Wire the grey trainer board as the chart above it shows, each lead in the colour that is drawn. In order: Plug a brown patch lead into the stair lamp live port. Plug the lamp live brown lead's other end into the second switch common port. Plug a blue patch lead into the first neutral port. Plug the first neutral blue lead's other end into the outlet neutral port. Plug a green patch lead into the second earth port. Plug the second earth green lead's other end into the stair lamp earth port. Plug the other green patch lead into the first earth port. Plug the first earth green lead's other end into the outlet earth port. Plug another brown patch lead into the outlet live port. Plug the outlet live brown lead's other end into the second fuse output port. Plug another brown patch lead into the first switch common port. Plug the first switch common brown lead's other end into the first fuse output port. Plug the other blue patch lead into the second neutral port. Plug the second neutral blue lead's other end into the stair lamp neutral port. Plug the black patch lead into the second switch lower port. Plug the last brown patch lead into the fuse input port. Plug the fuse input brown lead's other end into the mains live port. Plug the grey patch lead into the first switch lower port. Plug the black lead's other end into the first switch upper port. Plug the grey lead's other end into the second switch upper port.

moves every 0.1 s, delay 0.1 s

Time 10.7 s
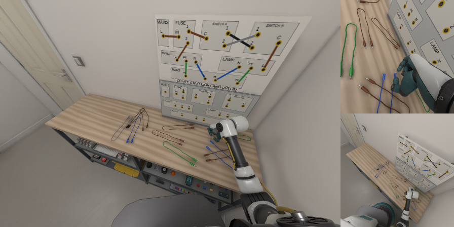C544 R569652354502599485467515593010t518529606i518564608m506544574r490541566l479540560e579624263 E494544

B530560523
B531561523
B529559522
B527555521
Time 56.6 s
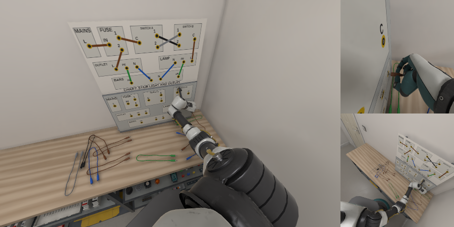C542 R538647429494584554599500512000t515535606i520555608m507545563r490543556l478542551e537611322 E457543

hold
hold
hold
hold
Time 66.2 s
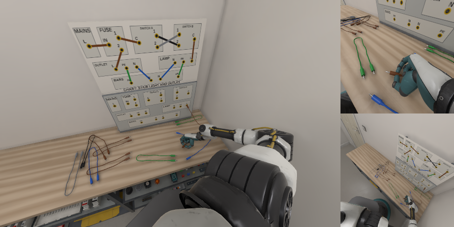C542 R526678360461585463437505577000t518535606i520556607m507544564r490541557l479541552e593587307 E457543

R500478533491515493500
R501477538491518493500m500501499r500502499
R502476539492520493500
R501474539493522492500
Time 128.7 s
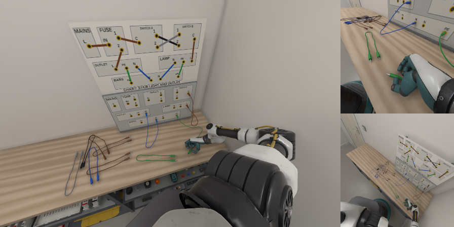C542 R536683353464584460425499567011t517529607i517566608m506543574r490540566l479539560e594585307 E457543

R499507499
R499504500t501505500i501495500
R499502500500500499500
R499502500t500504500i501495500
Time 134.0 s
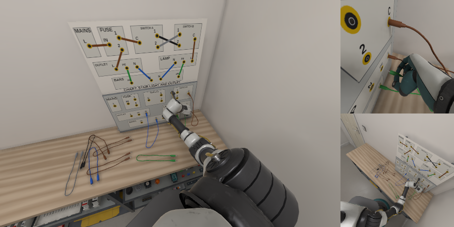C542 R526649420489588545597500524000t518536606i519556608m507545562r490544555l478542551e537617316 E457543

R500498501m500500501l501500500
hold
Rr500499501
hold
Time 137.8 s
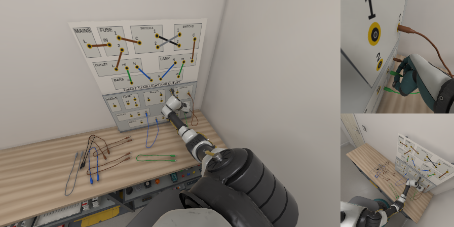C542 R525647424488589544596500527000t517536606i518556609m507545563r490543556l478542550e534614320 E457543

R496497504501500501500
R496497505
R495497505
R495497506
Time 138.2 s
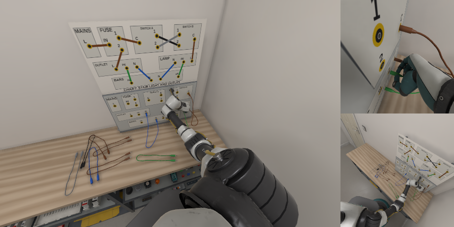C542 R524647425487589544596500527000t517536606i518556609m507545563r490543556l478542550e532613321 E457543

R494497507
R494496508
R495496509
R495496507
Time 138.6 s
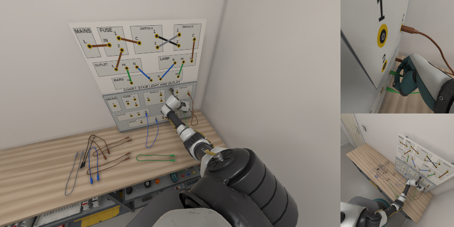C542 R524647426487589544596501527000t517537606i518556609m507545563r490543556l478542550e530612322 E457543

R495496507501499500500
Rt504522484i506477482
hold
hold
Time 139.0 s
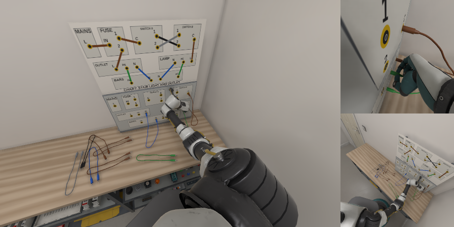C542 R524647427487589544596500527000t517537605i518557609m507545563r490543556l478542550e530612323 E457543

Rt504521486i505478483
R497497503t502511494i502488493
R499497500500500500500t500499500i500499500
R499497499t500497500i500502500
R499496498t500495501i499504500
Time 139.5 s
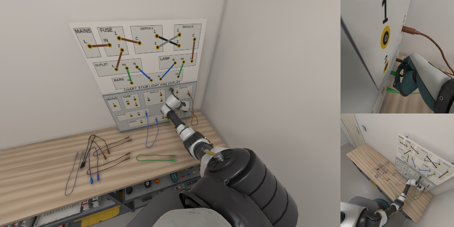C542 R524647426487589544596500527000t516536606i518557609m507545563r490543556l478542550e531612322 E457543

R500489492500500499500t501491501i499510499m500499503r500499502l500498502
R499480484499500498500t501493502i499509499m500498507r501497504l500499503
R489475471497496496500t501496500i499505499m500498507r500498506l501498506
R477477460494490494500m500499507r500499504l501499503
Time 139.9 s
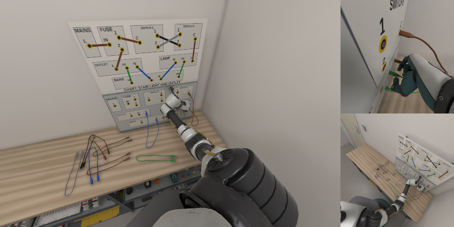C542 R524643423489590543596499527012t517528607i517567608m507544567r490541559l478541553e533613320 E457543

R469486450490484492500i500499500m500500505r500500502l501498504
R469492444488480491500i500499500r500500502l501499503
R473498439486478491500i500499500m500501502
R477499437486477492500r500500502l500500502
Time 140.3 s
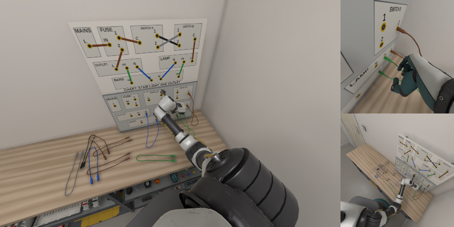C542 R513638404491595530588494547012t517528606i517566608m507543573r490540563l479539557e534619313 E457543

R481499439486478493500r500500502
R484499442487479494500r500500502l500500501
R486499449489482495500r500500502l500500501
R489499458491485496500
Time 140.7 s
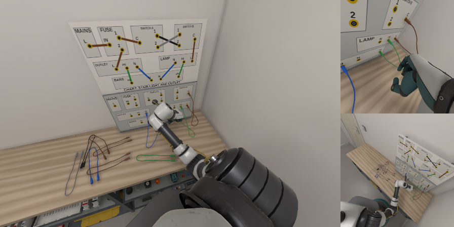C542 R507638381494599511571497570012t517528606i517566608m507544574r490540565l479539559e534626301 E457543

R492498474494491498500
R496498489497496499500
hold
hold
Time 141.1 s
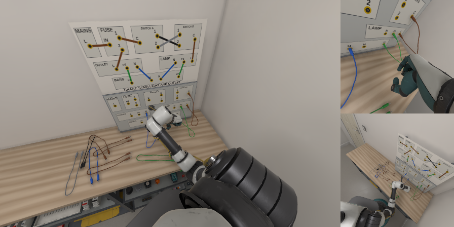C542 R505638373495600504563500577012t517528606i517566608m507544574r490540566l478539560e532629295 E457543

hold
hold
hold
B504505506
B511515516
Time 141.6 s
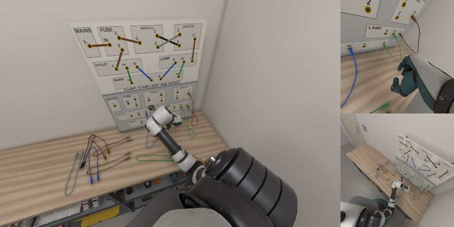C542 R504638373495600504563500577012t517528606i517566608m507544574r490540566l478539560e532629295 E457543

B520526527
B526536537
B532545546
B536551553
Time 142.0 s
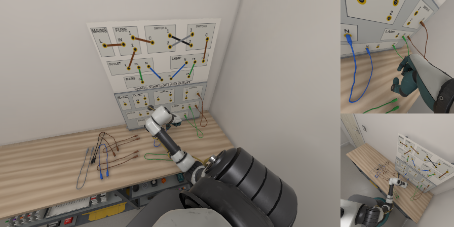C542 R502638372495600504563500577012t517528606i517566608m507544574r490540566l478539560e528629294 E457543

B538553556
B538554557
B537552554
B533547549
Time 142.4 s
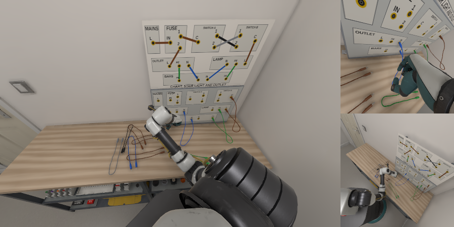C542 R504638372496600504563500577012t517528606i517566608m507544574r490540566l478539560e532629294 E457543

B528539542
B522531533
B516521523
B507510511
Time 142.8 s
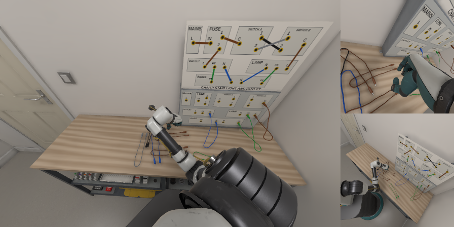C542 R506638372496600504563500577012t517528606i517566608m507544574r490540566l478539560e535629295 E457543

hold
hold
hold
hold
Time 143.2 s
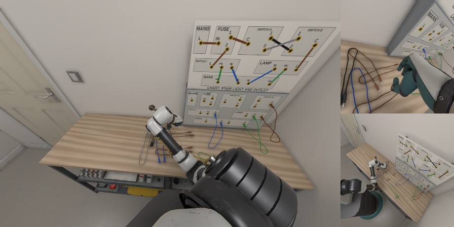C542 R505638372495600504563500577012t517528606i517566608m507544574r490540566l478539560e534629295 E457543

hold
hold
hold
R501499499
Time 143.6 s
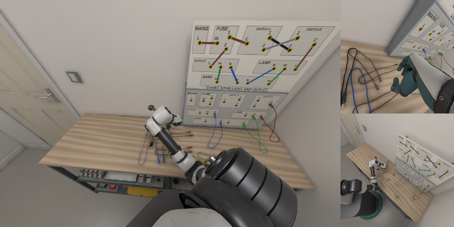C542 R504638372496600504563500577012t517528606i517566608m507544574r490540566l478539560e532629295 E457543

hold
hold
hold
E494500
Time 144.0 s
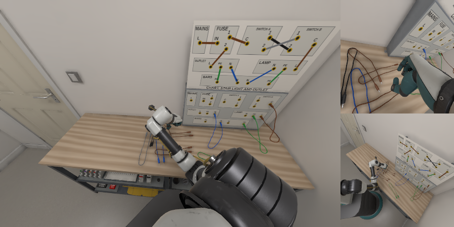C542 R505638373495600504563500577012t517528606i517566608m507544574r490540566l478539560e532629295 E457543

E473500
E441500
E407500
E385500
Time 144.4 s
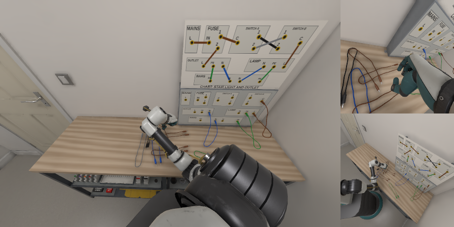C542 R492638372495600503556500583012t517528606i517566608m507544574r490540566l478539560e527629297 E452543

E379500
E392500
E423500
hold
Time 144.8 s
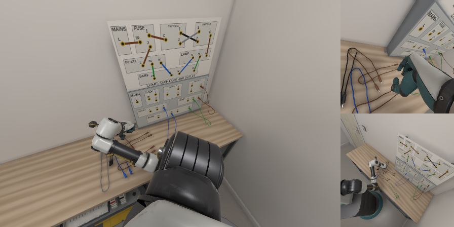C542 R428638352494600501512500599012t517528606i517566608m507544574r490540566l478539560e494629301 E424543

hold
hold
hold
hold
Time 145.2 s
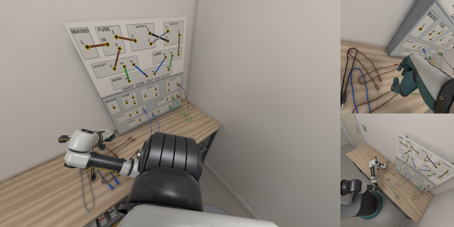C542 R412638340494600500497500600012t517528606i517566608m507544574r490540566l478539560e484629299 E416543

hold
R500499499500499500500
R502502501499496497500
R505506503497491494500
R509510505495485489500
R513513506493480486500
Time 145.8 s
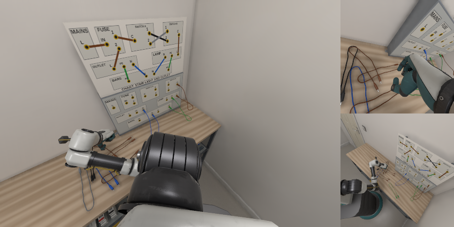C542 R412640340498600498492502600012t517528606i517566608m507544574r490540566l478539560e485629301 E416543

R515513507491477484500
R517514506491476484500
R517513506491475484500
R518513506491474484500
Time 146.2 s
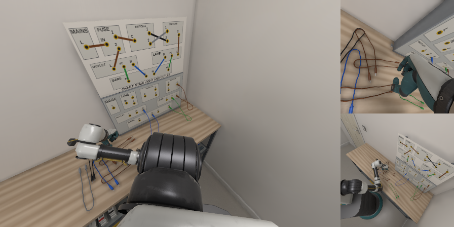C542 R418645343519598490467516593012t517528606i517566608m507544574r490540566l478539560e490626312 E416543

R518513507490474485500
R519514507489475486500
R520514508489475487500
R520514508488474487500
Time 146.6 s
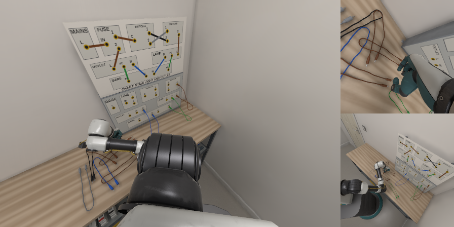C542 R426651345542590488443536574012t517528606i517566608m507544574r490540566l478539560e497620322 E416543

R521514509487474488500
R523515509487474489500
R524514510486474490500
R526514509486474490500
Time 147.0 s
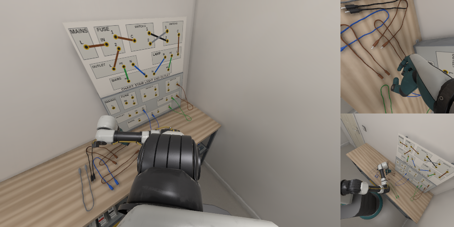C542 R435656349559580492430556544012t517528606i517566608m507544574r490540566l478539560e502613332 E416543

R527512509485475491500
R529512509484475491500
R530511510484475492500
R531511510484474494500
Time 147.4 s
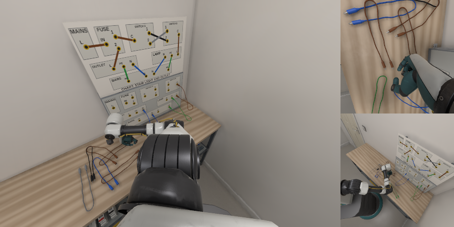C542 R446661353571571499429570507012t517528606i517566608m507544574r490540566l478539560e507605338 E416543

R532511511483474495500
R534510511482474495500
R536509510481475495500
R537508510481475496500
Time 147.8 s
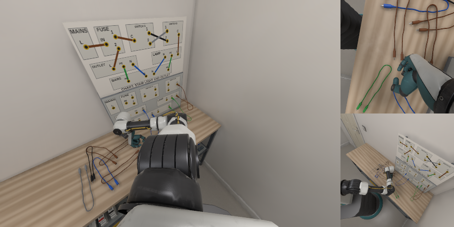C542 R458666358575566509439573469012t517528606i517566608m507544574r490540566l478539560e511599343 E416543

R538508511481476497500
R540508511480476498500
R541506511480475499500
R541505510480475500500
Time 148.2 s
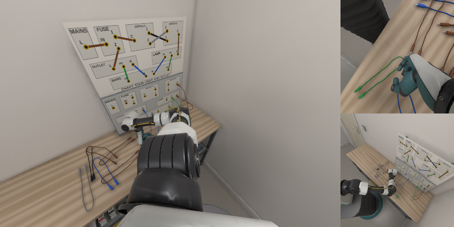C542 R472670362573566516458563435012t517528606i517566608m507544574r490540566l478539560e514593346 E416543

R540504510481475501500
R541504509481476501500
R541504509481476501500
R541503508480475501500
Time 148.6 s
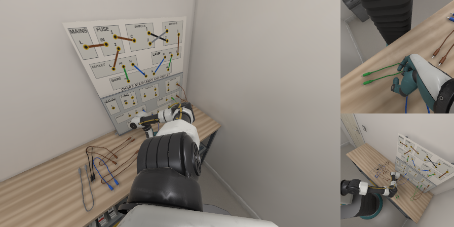C543 R488673367567571522483543411012t517528606i517566608m507544574r490540566l478539560e517588348 E416543

R541502508480475501500
R540502508480476502500
R536503507481479502500
R530504506483482502500
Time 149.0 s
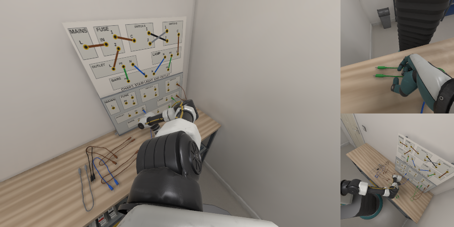C543 R503675370558578522513518402012t517528606i517566608m507544574r490540566l478539560e520586348 E416543

R521510504487487502500
R512514502492492502500
R504511499496496502500
hold
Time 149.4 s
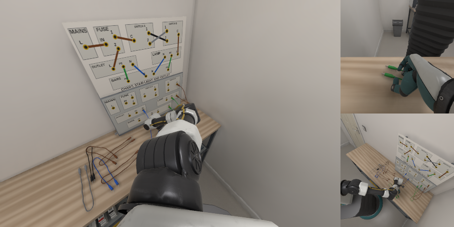C543 R511679372552584517530501405012t517528606i517566608m507544574r490540566l478539560e522590346 E416543

R499499499
hold
hold
R500504498500500499500
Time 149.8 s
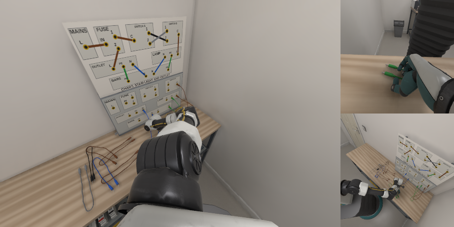C542 R512681372551585517532500405012t517528606i517566608m507544574r490540566l478539560e522592344 E416543

R500509497
R499511497
R500508499
R506504501
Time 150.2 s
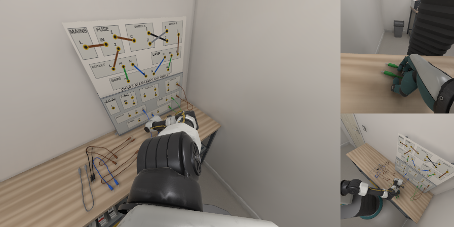C542 R512684372551584517532500405012t517528606i517566608m507544574r490540566l478539560e521597342 E416543

R513500503
R519498505
R518498505
R509499502
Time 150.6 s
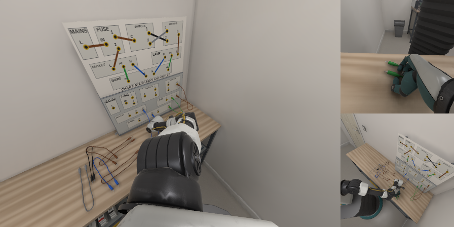C542 R516685373551584517532500405012t517528606i517566608m507544574r490540566l478539560e521598341 E416543

R499499499
R496500497
R497500498t501505500i501495500
R499501499t500505500
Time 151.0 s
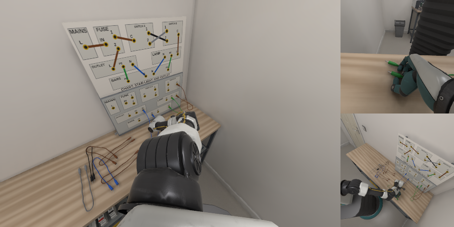C542 R518686374551584517532500405012t517528606i517566608m507544574r490540566l478539560e522597341 E416543

R499502499i500495500
Ri500495500
Ri500495500
Rt500502500
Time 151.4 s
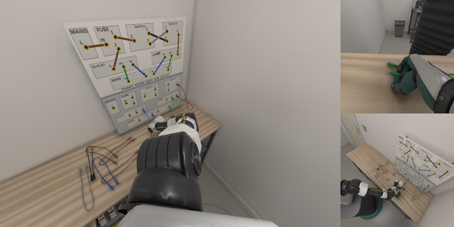C542 R518686375552584517532499405005t518533606i518562608m507544574r490540566l478539560e521598341 E416543

Rt500503500i501495500
Ri500495500
R499501499
R499498499t500505497i501494496m500500499r500500499l500500499
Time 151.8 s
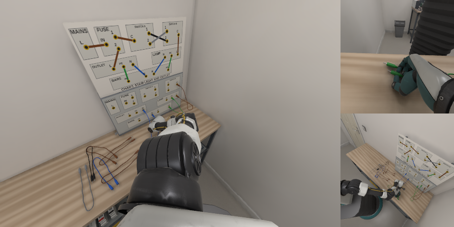C542 R518686375551584517532499405002t518534606i519558608m507544574r490540566l479539560e521599341 E416543

R499493500t501513493i503487492m500500497r500500497l501500497
R499486500t502519489i504483488
R499481499t502516491i504484490m500500497r500500497l501501497
R499484498t501511494i502488493m500500497r500500497l501501497
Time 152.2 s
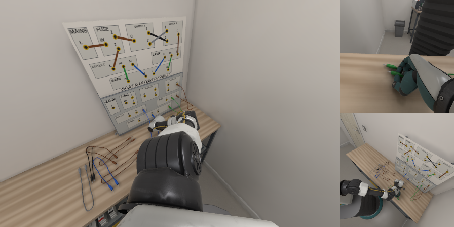C543 R518684374551584517532500405000t518536605i518557607m507544572r490540564l479539557e522596342 E416543

Rt501507497i501492496m500500497
R500496498500500500500i500492496m500500497r500500497l500500498
Rm500500497r500500497l500500498
Rm500500497l500500498
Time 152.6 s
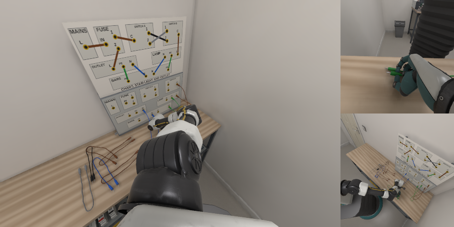C542 R518681374551584517532500405000t516536606i520556608m507544568r490540561l479540554e523590345 E416543

R499498499i502492495m500500497r500501497l500501498
R498494499502501499500
R495487500506504497500t501507496m500501498l500501499
R489481501512509494500
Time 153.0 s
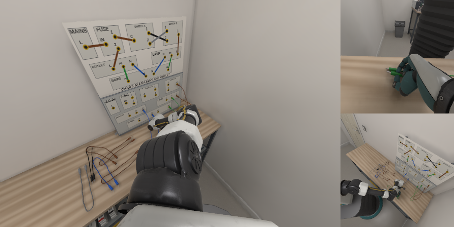C543 R518681374551584517532500405000t517536606i519556608m507544565r490541557l479541552e523590345 E416543

R483479502517514492500r499501499l500501499
R478479503520517492500
R476479504521518492500
R475480504522519492500
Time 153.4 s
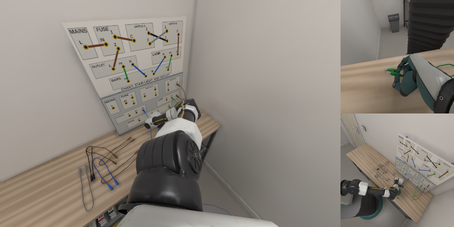C543 R513674376562575524517517403000t517536606i520556608m507545563r490542556l478542551e522584349 E416543

R475480503522520492500
R475480502522520493500
R476480502522520493500t500507496m500500499r500501500
R476481501522520494500
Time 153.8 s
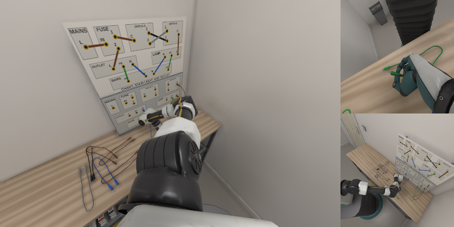C543 R504666377575561526496543410000t517536606i520556608m507545563r490542556l478542551e518582351 E416543

R476481501523521494500
R477481501523520494500
R477482500523520495500
R477482499522520496500
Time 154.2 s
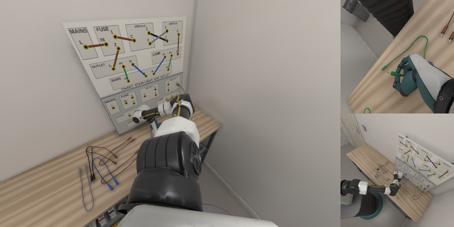C543 R495659378586547520479568430000t516536606i520556608m507545562r490543556l478542551e515580352 E416543

R477483500523520496500
R478483500523520497500
R478484500524520497500
R478484501524520498500t500507497
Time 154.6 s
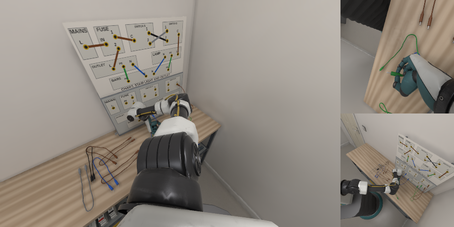C543 R487654378592538509469586459000t516536606i520556608m507545562r490543556l478542551e513580352 E416543

R478486500524519499500
R478488501524519500500
R479491501524519502500
R479493502524519503500
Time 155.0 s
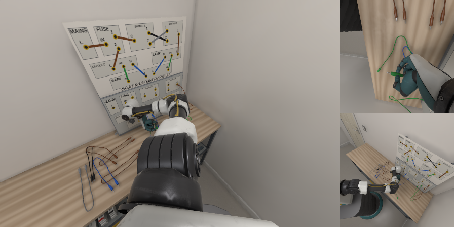C543 R479649379593536497464593496000t515536606i520556608m507545562r490543556l478542551e511581352 E416543

R480496503524519504500
R480499503523519506500
R480502503523519507500
R479504504523519508500
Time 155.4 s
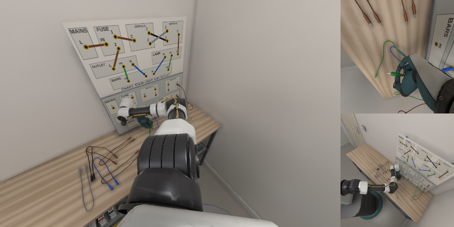C543 R471648380589543486463587534000t515536606i520556608m507545562r490543556l478542551e509585351 E416543

R479507504522519509500
R478508504522518510500
R478509504522518511500
R478511503522518512500
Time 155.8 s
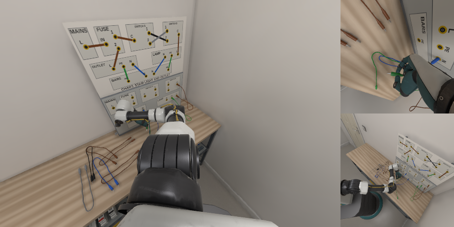C543 R462651381579558480467568565000t515536606i520556608m507545562r490543556l478542551e507593347 E416543

R478511503521518512500
R478511503521518513500t500508496i501491494
R480510503521518513500t500507497i501492495
R483509503520519513500t501508496i501491494
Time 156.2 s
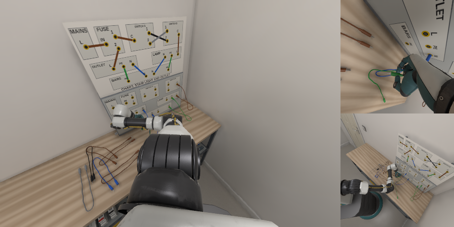C542 R453656383563575481477542588000t515536606i520556608m507545562r490543556l478542551e504602341 E416543

R485509504519520513500
R487508505519520513500t501507497i501492495
R489508505519520513500
R492508505518520514500i502491495
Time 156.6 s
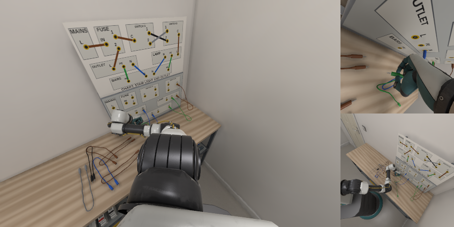C542 R446661385545588488496516599000t514536606i519556608m507545562r490543556l478542551e501609335 E416543

R494508506518520514500
R497507508517520514500
R499507509518520515500
R502507509518521515500
